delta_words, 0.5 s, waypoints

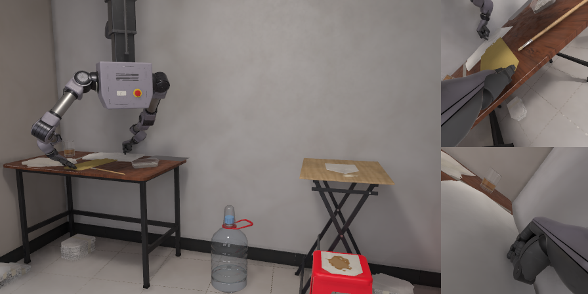R -747 515 2771, -27 95 16, -81 -31 49, 0, tips 21 44 80, 20 39 120, 5 44 74, -11 40 66, -27 38 60. L -991 535 2188, -3 100 -4, -43 -5 -90, 30, tips 56 -104 74, 30 -143 97, 5 -154 102, -20 -145 97, -44 -122 85. Base. Camera 1279, 0 17 99, 100 0 0

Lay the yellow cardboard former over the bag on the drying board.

R right 2 down 3 near 2 tipaway 0t500500500i500499500m500500500r500500500l500500500 L left 10 down 5 near 31 tipnear 3 tipleft 1 close 15i500500500m500519517r500500500l500500500 B500500500
